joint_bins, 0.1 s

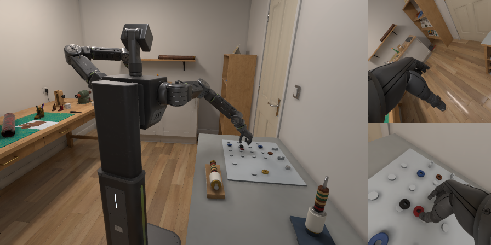R joints 91 -1 129 81 -81 -24 -5, 520 -504 65, 17 18 -97, 16 -98 -16, 25, tips 13 13 105, 13 65 106, 5 36 62, -8 34 55, -18 33 50. L joints -8 121 30 125 98 -63 52, 444 266 433, 0 0 -100, -100 0 0, 81, tips 13 10 103, 18 -89 104, 3 -89 105, -11 -90 102, -24 -88 86. Torso joints 780. Base. Camera -818 -607 626, 88 35 -31, 38 -93 2

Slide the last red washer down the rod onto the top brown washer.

129 129 130 128 126 129 128 79 128 128 128 128 128 128 128 128 128 128 128 128 128 128 128 128 128 128 128 128 128 128 255 128 128 128 128 128 128 128 128 128 128 128 128 128 128 128 128 128 128 128
